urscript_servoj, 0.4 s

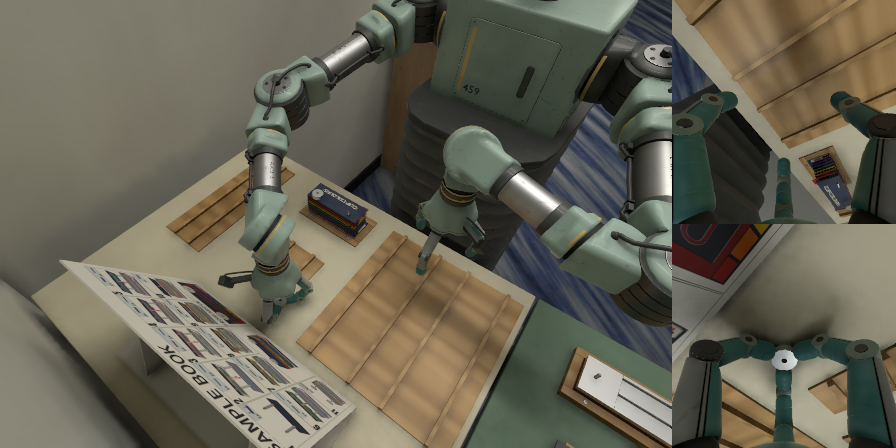R joints 77 17 -93 61 -126 93 -5, 606 -122 -6, 1 0 -100, -92 -39 -1, 22, tips 0 -19 131, 17 10 131, -16 9 131. L joints 81 26 -87 129 -136 116 66, 351 72 102, 0 0 -100, 100 4 0, 110, tips 0 63 147, 55 -31 147, -54 -32 147. Torso joints 356. Base. Camera 820 204 708, -49 -41 -77, -65 76 1
servoj([1.3480, 0.2961, -1.6303, 1.0717, -2.1929, 1.6156, -0.0837]) # right
rq_move(216) # right
set_thumb([0.000, -0.019, 0.131]) # right
set_index([0.017, 0.010, 0.131]) # right
set_middle([-0.016, 0.009, 0.131]) # right
servoj([1.4092, 0.4521, -1.5162, 2.2509, -2.3700, 2.0235, 1.1600]) # left
rq_move(57) # left
set_thumb([0.000, 0.063, 0.147]) # left
set_index([0.055, -0.031, 0.147]) # left
set_middle([-0.054, -0.032, 0.147]) # left
set_torso([0.356])
set_base([0.000, 0.000, 0.0000])

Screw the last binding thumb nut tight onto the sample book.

servoj([1.4474, 0.3520, -1.6396, 1.2196, -2.1706, 1.7040, -0.0784]) # right
rq_move(243) # right
set_thumb([0.000, -0.017, 0.131]) # right
set_index([0.014, 0.008, 0.130]) # right
set_middle([-0.014, 0.007, 0.130]) # right
servoj([1.4095, 0.4518, -1.5161, 2.2528, -2.3705, 2.0242, 1.1617]) # left
rq_move(56) # left
set_thumb([0.000, 0.064, 0.147]) # left
set_index([0.055, -0.032, 0.147]) # left
set_middle([-0.055, -0.032, 0.147]) # left
set_base([0.000, 0.000, -0.0001])
